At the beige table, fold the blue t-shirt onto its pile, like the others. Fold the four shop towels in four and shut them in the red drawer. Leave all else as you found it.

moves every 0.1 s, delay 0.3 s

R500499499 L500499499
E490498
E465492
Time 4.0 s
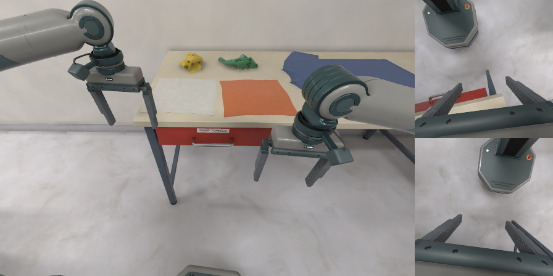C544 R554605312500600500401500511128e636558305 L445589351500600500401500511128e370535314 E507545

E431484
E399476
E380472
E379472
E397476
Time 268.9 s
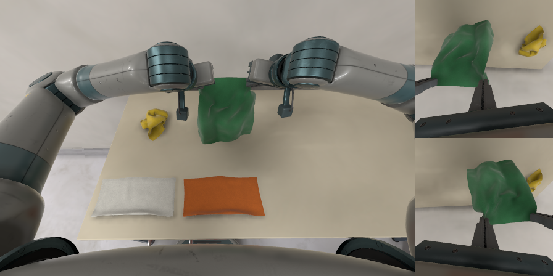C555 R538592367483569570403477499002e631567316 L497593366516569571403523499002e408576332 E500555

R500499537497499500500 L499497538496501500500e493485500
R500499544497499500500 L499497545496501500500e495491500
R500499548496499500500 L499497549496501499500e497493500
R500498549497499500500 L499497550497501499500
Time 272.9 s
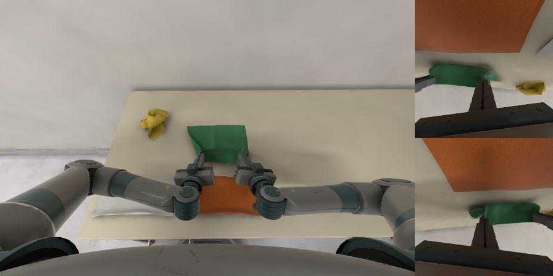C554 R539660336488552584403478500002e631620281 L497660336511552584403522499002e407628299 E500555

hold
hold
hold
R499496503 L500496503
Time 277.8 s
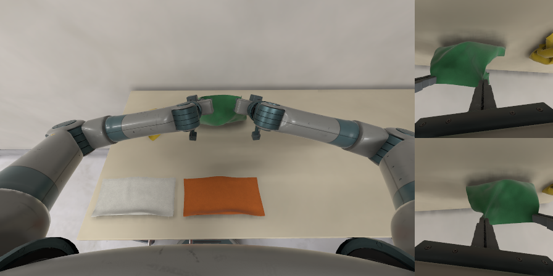C555 R538632386487555583403478499002e628598306 L496632385513555583403523500002e405605318 E500555

R500532449507501500500 L500533449507498500500e502534471
R500532450507502500500 L500532450508498499500e503534469
R499530454508502500500 L500530454508498500500e503531470
R499527459508502500500 L500527459507498500500e504528472
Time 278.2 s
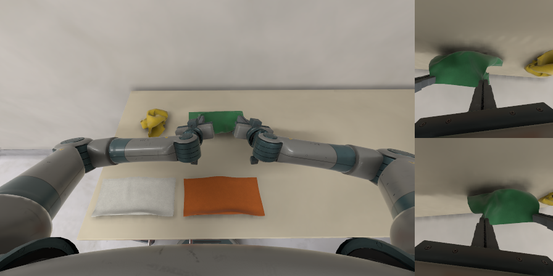C554 R538643370488550586403478499002e629608297 L497642370511549586403523500002e405615311 E500555

R499522468507501500500 L500521468506499500500e503522478
R499516476505501500500 L500516477505499500500e502516483
L499510486
R499504492 L499505492
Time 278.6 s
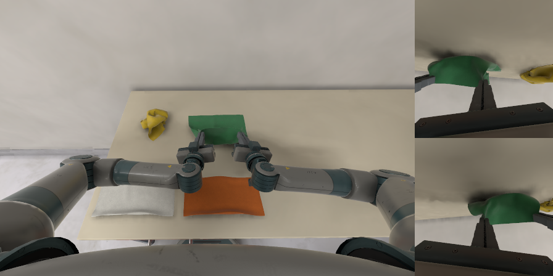C554 R538652357490543590403478499002e629618287 L497652357509542590403523499002e406626302 E500555

hold
hold
hold
L500499499
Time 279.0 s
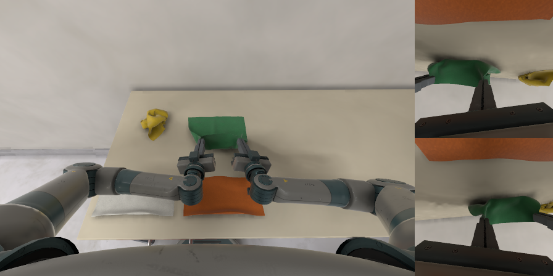C554 R538655353490540591403477499002e628622282 L497655352509539592403523500002e407630297 E500555

hold
hold
R500500500 L500499500
hold
hold
L499499500
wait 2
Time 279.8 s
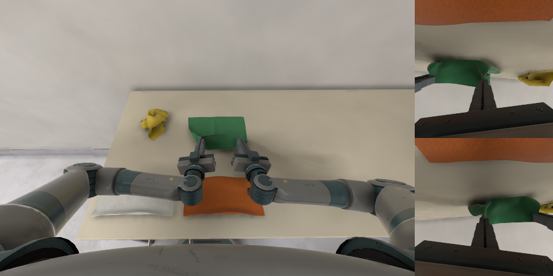C554 R538656353490540591403477499002e628622281 L497655352509539592403523499002e407630297 E500555

R500502496 L499502496499500500500
R500505492499500500500 L500505493498500500500
R500510486497499499500 L500510487496501500500
R500513482495499499500 L500514482495501500500
R500516478494498500500 L499518478493502500500e496505492
R500518477493498500500 L499519477492502500500e496505492
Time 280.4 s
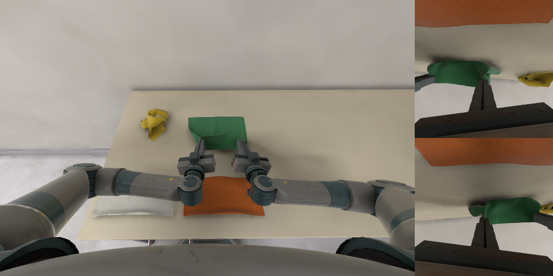C554 R538657351490540591403477500002e629622281 L497656351509540591403522499002e407630297 E500555

R500520476492498500500 L499519477492502499500e496503493
R500519477491498500500 L500519477491502499500
R499516480491498500500 L500516480492502500500
R499512484493498500500 L500513484493502500500
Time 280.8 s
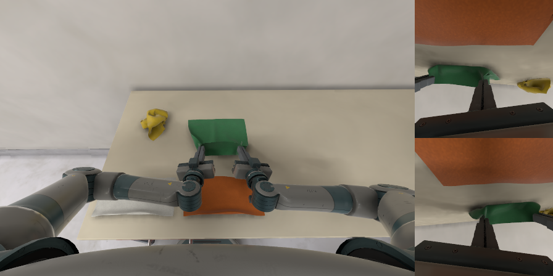C554 R539662346489546588403478499002e630623278 L497662345510546588403522499002e406632294 E500555

R499508490495499500500 L500507490
L499504494
L499501497499500500500
hold
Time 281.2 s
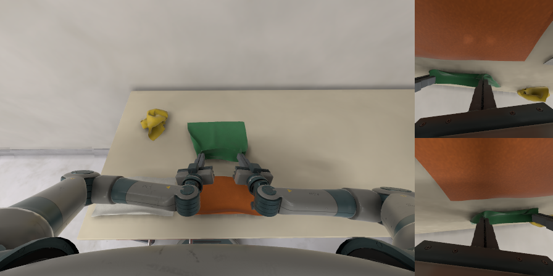C554 R539667340487553584403478499002e631623276 L497667340512553584403523499002e405633292 E500555

L500499499
hold
R500499499500500500537 L500499499500500500537
hold
hold
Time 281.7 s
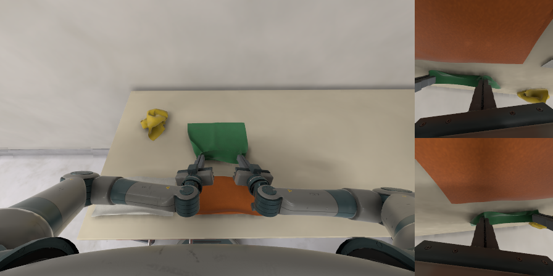C554 R539668339487555583403478499002e631623276 L497667339512555583403523499002e404633291 E500555

hold
hold
R500498496499500500500e501497504 L499498497499500500500
R502495492497499500504 L497496493497501500504
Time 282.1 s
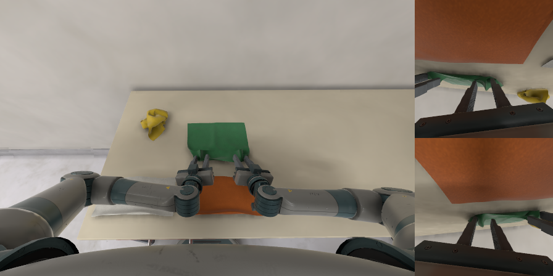C554 R539668339487555583403478499039e631623276 L497667339512555583403523499039e405633291 E500555

R505492487493498500500 L494492487493502500500
R509489482489497500504 L491489482489503500500
R512485484486496499500 L488486483486504500500e484485510
R513483489483494498500 L486484488483506501503
R514481495481492497500 L485482495481508502500
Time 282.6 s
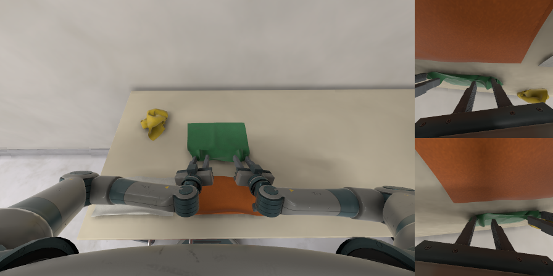C554 R539667337486557581403477499043e632622276 L496667337513557581403523499043e404633291 E500555

R514481500480489496503 L485481500480511504500
R513481502479487495500 L485481502480513505500
R513481503480485495500e521443525 L485481503480515506503
R514481504481484494500 L485481504481516506500
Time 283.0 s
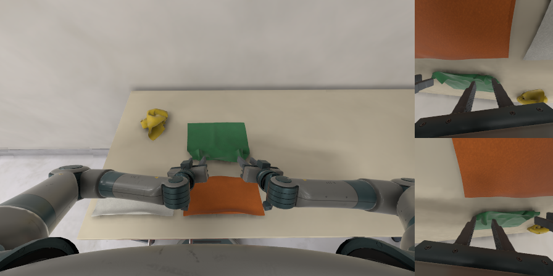C554 R543662334483569570402479498045e638613280 L492662334516569570402522501046e398627295 E500555

R515481505482484494500 L484482505482516506500
R516482506483483493500 L483482506483517507500
R517482507484483493503 L482482507484517507500e481453520
R519482509486483492500 L480482509486517508500e483454518
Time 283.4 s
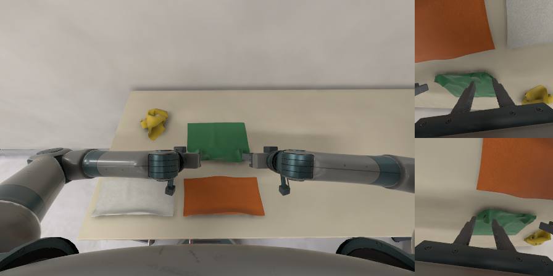C554 R547657335479583551402483487048e645597287 L488657335521583552402517511049e391614303 E500555

R521482511487483491500 L478483511487517508500e485456516
R523482514488483491500 L475483514488517509500
R525483517489482490500 L473484516489518510500
R527483519490481489500 L472483519490519510500
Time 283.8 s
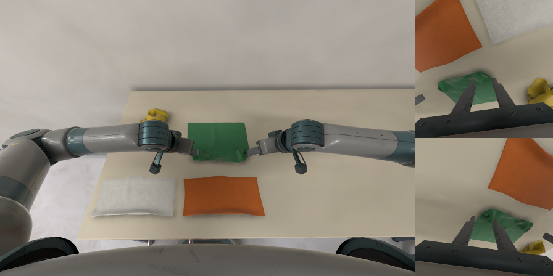C554 R552653337478591535404487475051e648583291 L484653336522591535404513524049e385600309 E500555

R529483522491481488500 L470484522491520511503
R529484522492481489500 L470484523492519511500
R527486522493483490500 L472486522493517511500
R523489518495485491500 L476489518495514509500
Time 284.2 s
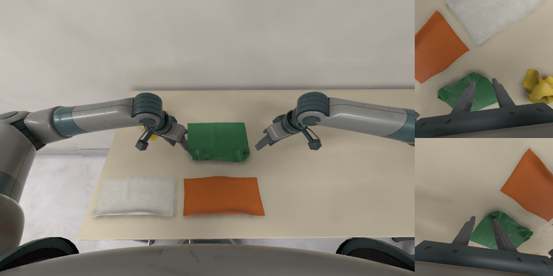C554 R560647342483597518410493456051e649574295 L475647342517597518410508542049e381588313 E500555

R518492514496488493500 L481491514497511507500
R512494509498492495500 L487494509498508505500
hold
hold
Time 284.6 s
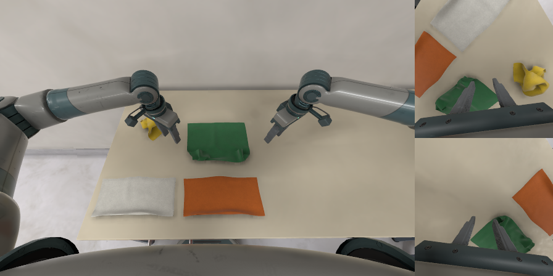C555 R569643349492599508420498441051e647569299 L467643348508599508419502558052e381580316 E500555

R501498500
hold
L499499499
hold
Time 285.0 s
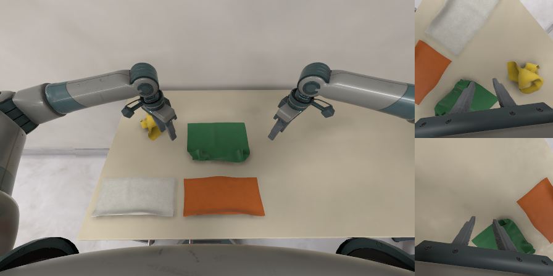C555 R572642352495600505424500435051e646568301 L463642351505600505423500564052e381578317 E500555

hold
hold
L499499499
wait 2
R499499499 L500500499500500500497
R495499500500498499500 L504500500500502500500
R490500501500495499494 L509500501500505500495
R482501504499490498500 L516500503499510501500
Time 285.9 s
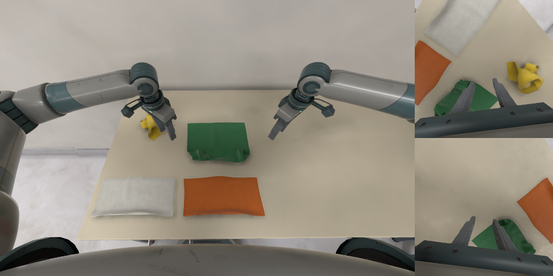C555 R572641352495600505424500435051e646567301 L463642351504600505423500564051e381578317 E500555

R475502506499486498486 L523502506499514502492
R469505508498482498500 L530504508499518502500
R464508508498478497492e468503532 L535508509498522502492
R463512508498476497500 L536511509498524502500
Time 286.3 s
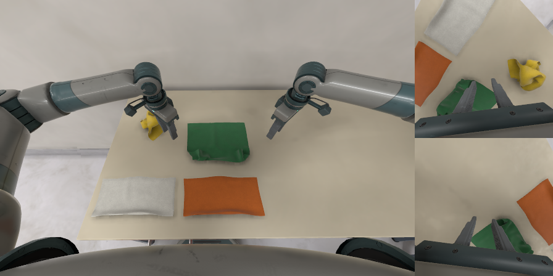C554 R569642353496600505428501431037e644568303 L466642352504600505427500568036e383578318 E500555

R463515508499476497492 L535514508499524502493
R466518508499476498500 L533517507499524502500
R468520507499476498492 L531520506500524502492
R471523506499477499500 L529523506500523501500
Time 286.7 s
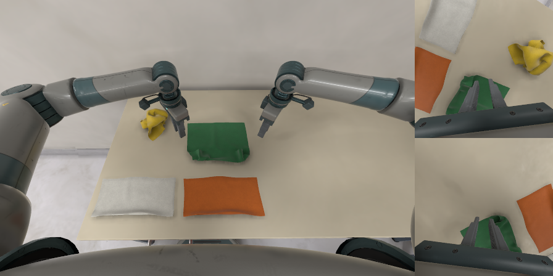C555 R559645355498600502445501416021e635569312 L476645355502600501444500583021e393579324 E500555

R474525504500477499496 L526526505500523501495
R477530503500478499500 L523530504500522500500
R480534502500478500500 L520533503500522500500e524512504
R483538502500480500500 L516538502501520500500e521514502
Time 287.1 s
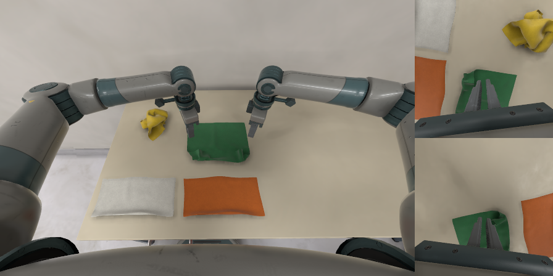C555 R549651358500600500468500405007e625572319 L486651357501600500466500594007e404581329 E500555

R488540501500483500500 L513540501501517500500
R491536500501487500500 L509536500501513500500
R494528500501491500503 L506528499501509500503
R496518496501494500503 L503517496501506499503
